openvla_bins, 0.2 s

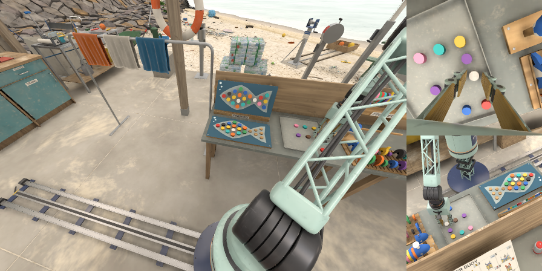R 832 4 1001, 0 68 73, 73 50 -47, 46. Base. Camera 772, 0 -68 -73

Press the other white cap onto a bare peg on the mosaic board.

128 129 129 127 127 128 9 128 128 128
